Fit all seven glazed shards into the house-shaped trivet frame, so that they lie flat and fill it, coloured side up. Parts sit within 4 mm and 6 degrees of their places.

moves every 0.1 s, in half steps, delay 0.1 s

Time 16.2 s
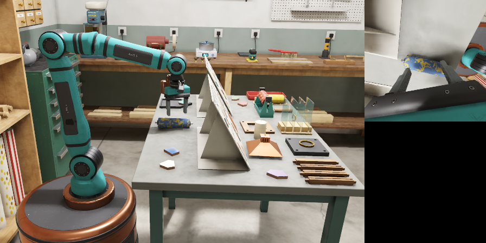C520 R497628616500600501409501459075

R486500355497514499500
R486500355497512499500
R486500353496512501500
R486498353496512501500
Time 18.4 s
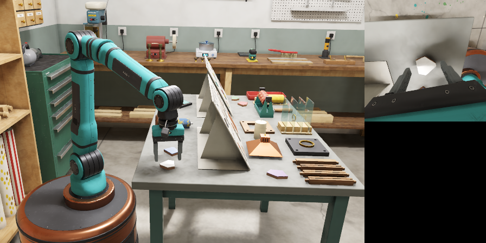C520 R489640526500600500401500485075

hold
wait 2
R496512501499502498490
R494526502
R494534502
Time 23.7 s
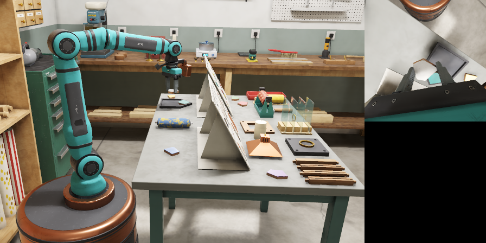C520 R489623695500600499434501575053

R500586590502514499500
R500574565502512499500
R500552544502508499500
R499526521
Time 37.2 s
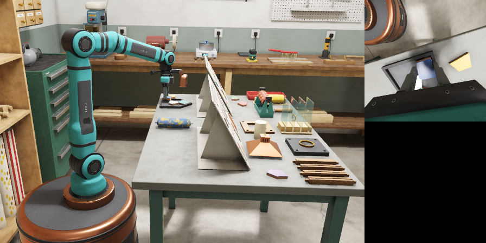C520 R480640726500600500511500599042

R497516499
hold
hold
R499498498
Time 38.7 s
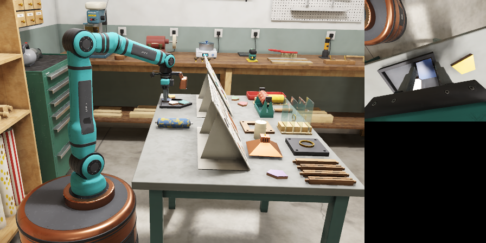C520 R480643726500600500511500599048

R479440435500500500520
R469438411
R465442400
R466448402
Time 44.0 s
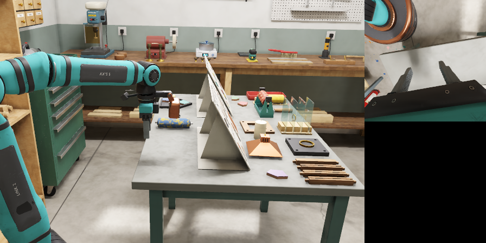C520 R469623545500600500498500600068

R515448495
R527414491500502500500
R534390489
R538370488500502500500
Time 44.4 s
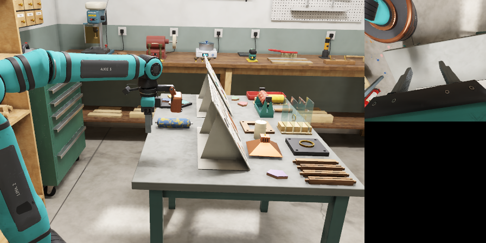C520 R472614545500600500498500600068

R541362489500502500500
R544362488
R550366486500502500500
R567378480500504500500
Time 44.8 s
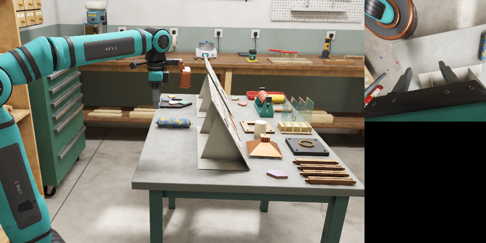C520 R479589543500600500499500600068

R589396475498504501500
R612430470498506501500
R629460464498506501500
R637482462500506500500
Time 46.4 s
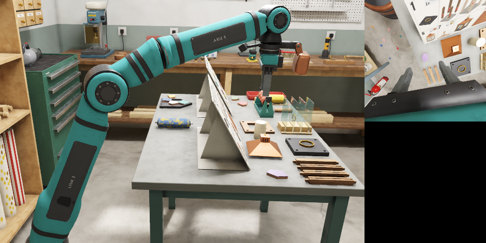C520 R573575519500600500515500599068

R541636489499502498500
R533634491
R527622493
R522594495500502500500
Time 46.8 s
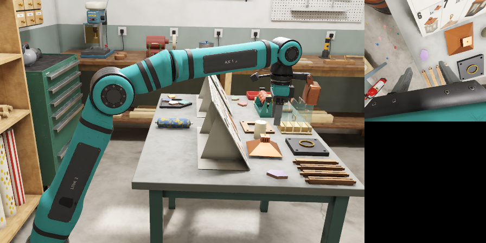C520 R582600516500600500517500599068

R513562496
R506530498
R500510500
hold
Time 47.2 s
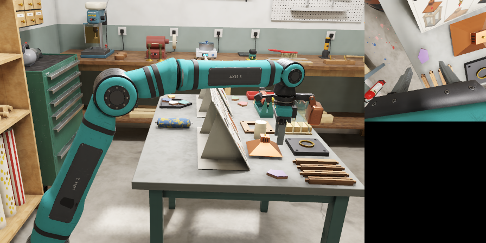C520 R586614515500600500518500598068

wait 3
R496496501
R495496504
hold
hold
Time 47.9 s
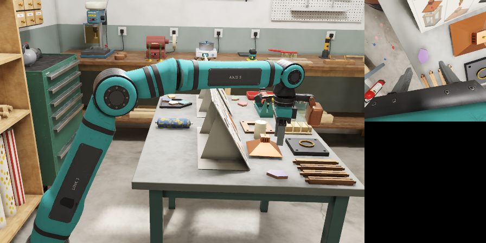C520 R586614515500600500518500598068

hold
R499514496
R498534494
R499562492
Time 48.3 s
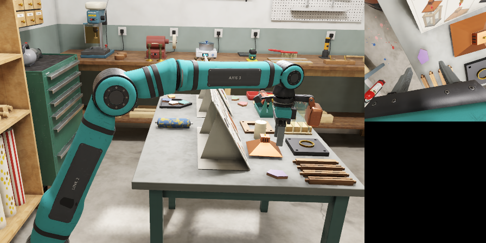C520 R586616515500600500518500598068

R499580490
R498588488
R498584488
R498564492
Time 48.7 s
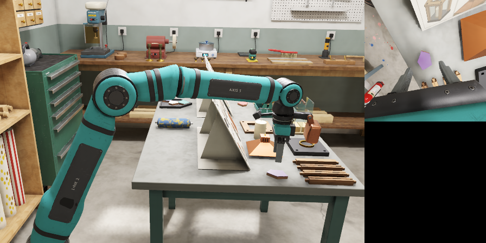C520 R586631513500600500518500598068

R498544494499502498500
R499520496
hold
R498498501500500500500
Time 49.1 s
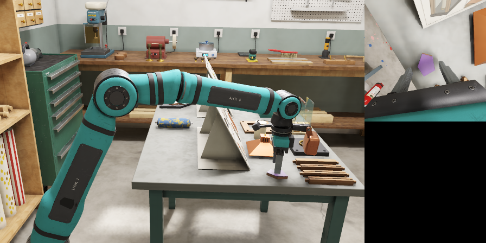C520 R586639512500600500518500598068

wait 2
R498510501500500500490
R496522501
R496528501
R496524501
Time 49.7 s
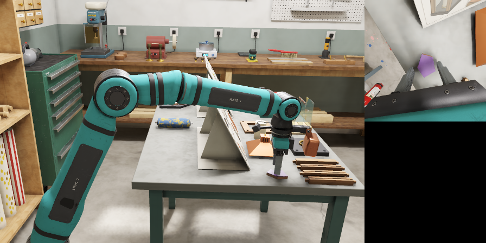C520 R586641512500600500518500598058

hold
R498504501
hold
R498498501500500500476
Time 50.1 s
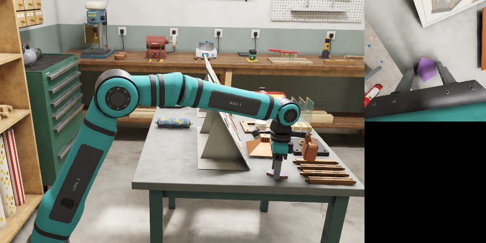C520 R586645512500600500518500598058

hold
hold
hold
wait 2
R498480501
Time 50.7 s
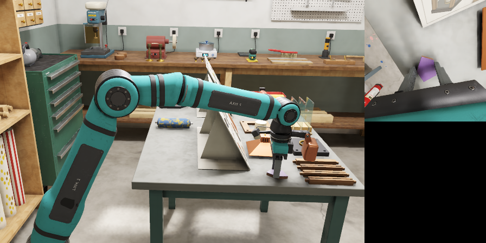C520 R586645512500600500518500598047

R498464501
R498456501
R498462501
R498474501
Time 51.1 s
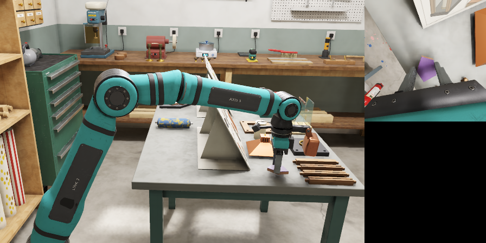C520 R586640512500600500518500598047

hold
hold
hold
R486494482500496500500
R474488458500492500500
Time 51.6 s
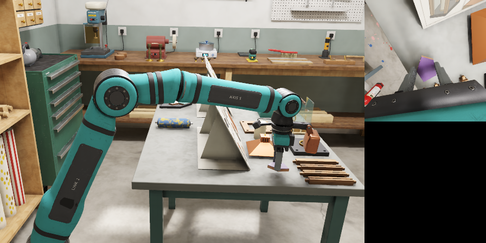C520 R586638512500600500518500598047

R455480426499488498500
R444474405499486498500
R432472389500482500500
R431470384500482500500
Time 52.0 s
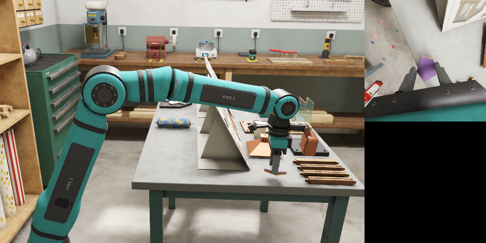C520 R579635500500600500512500599047

R430468382498482501500
R430466382498482501500
R430464382498480501500
R430464382498480501500
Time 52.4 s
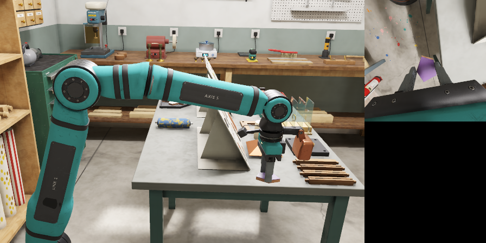C520 R566630478500600500499500600047

R430464382498480501500
R430466382498482501500
R430466382498482501500
R430464382498482501500
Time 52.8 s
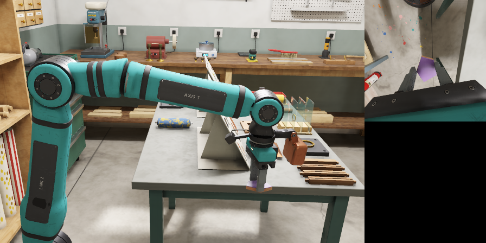C520 R554624455500600500486500599047

R430464382500480500500
R430464382500480500500
R430464382498480501500
R429464380498482501500
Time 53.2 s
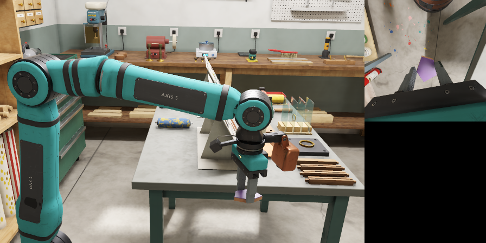C520 R541618433500600501474499597047

R429466380498482501500
R430466382498482501500
R432468388498482501500
R439472398498484501500
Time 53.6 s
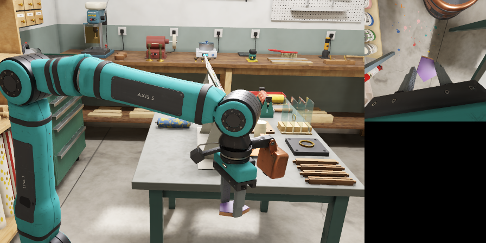C520 R528612410501600501462499593047

R453478421498486501500
R467484443498490501500
R482490470
hold
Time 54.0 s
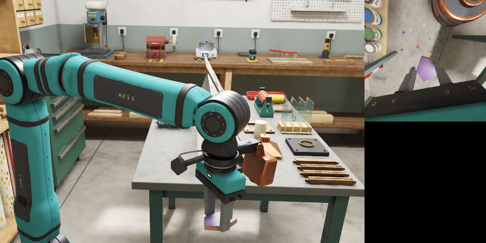C520 R519608394501600501454500589047

R497496499
hold
hold
B500501500
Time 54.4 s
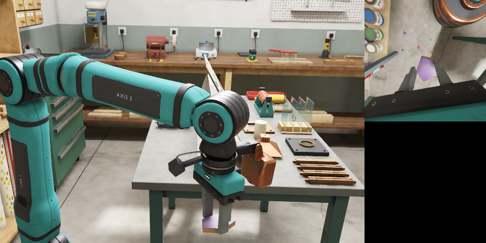C520 R518607393500600500453500588047

B501505498
B502511496
B504518494
B505524492
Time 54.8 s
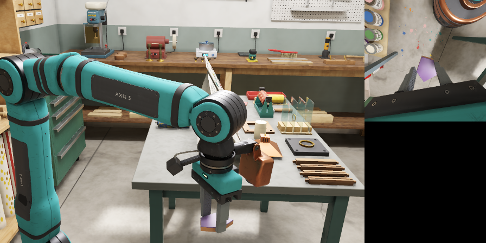C520 R517607395500600500454500589047

B506529489
B507535487
B508540486
B509545484
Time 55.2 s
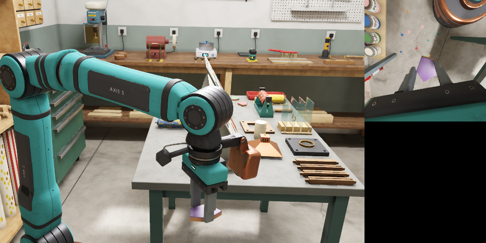C520 R511607403500600500457500590047

B510550482
B511554481
B512558479
B513561478
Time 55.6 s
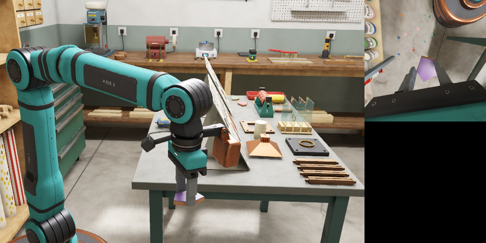C520 R502607418500600500462500593047

B513565477
B514567476
B514569475
B515571474
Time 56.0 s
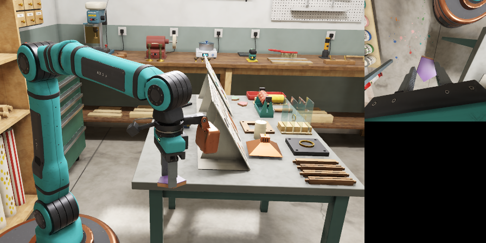C520 R492607437500600500469500595047

B515572474
B516573474
B516573474
B515572474
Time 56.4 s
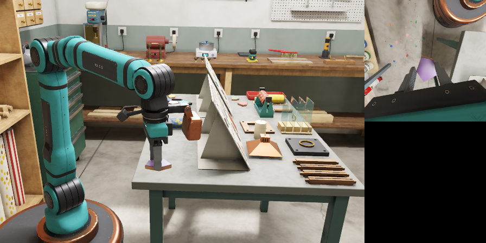C520 R482607459500600500476500597047

B515571474
B515570475
B514568476
B513566477
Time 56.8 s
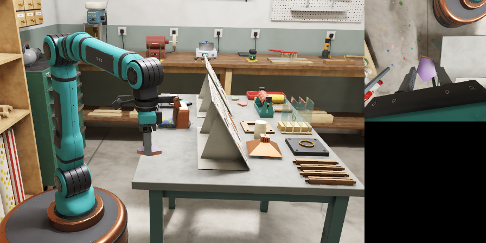C520 R475607482500600500484500599047

B513563477
B513559478
B512555480
B511552482
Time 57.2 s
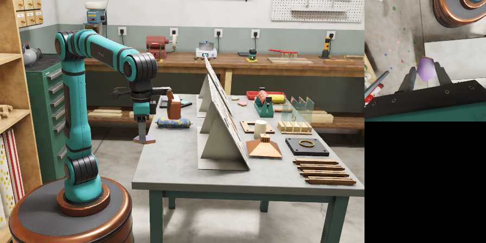C520 R469607502500600500490500600047

B509547483
B508542485
B507537487
B507532488
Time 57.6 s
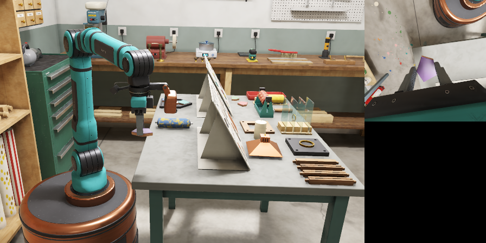C520 R466607516500600500495500600047

B506526490
B504520493
B502514495
B501508497
